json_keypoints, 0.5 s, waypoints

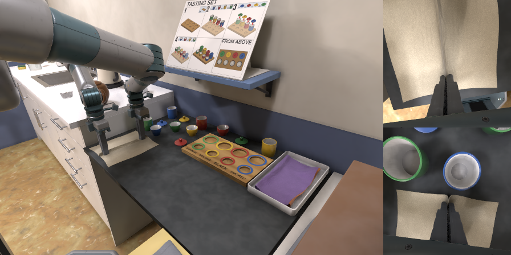R 557 157 794, 0 0 -100, -3 -100 0, 3. L 366 162 794, 0 0 -100, -3 -100 0, 3. Base. Camera 81 -743 1331, 60 66 -45, 73 -69 -4
{"right": {"points": [556.9, 157.0, 913.9, 556.9, 168.2, 793.9, 556.3, 145.7, 793.9]}, "left": {"points": [366.6, 162.8, 914.1, 366.1, 151.2, 794.1, 366.8, 173.8, 794.0]}, "base": [0.0, 0.0, 0.000]}

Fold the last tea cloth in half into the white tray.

{"right": {"points": [554.1, 153.4, 977.6, 554.0, 165.4, 857.6, 553.4, 141.2, 857.6]}, "left": {"points": [361.6, 158.8, 978.9, 360.9, 145.9, 858.9, 361.7, 171.0, 858.9]}, "base": [0.1, 0.0, 0.000]}
